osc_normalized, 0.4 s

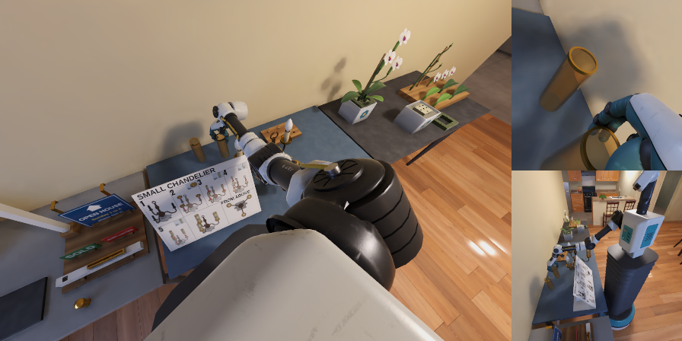R 606 -355 878, -1 0 -100, 93 38 -1, 45, tips 15 16 124, 24 76 125, 6 76 125, -10 40 61, -21 40 55. Base. Head -44 57. Camera 43 -53 1547, 38 -37 -84, -70 -72 0

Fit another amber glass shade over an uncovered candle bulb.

[-0.125, -0.137, 0.333, -0.006, -0.006, 0.073, 0.38, 0.000, 0.000, 0.000, 0.000, 0.000, 0.000, 0.000, 0.000, 0.000, 0.001, 0.006, -0.020, -0.003, -0.001, -0.013, 0.000, 0.000, 0.000, 0.000, 0.000]
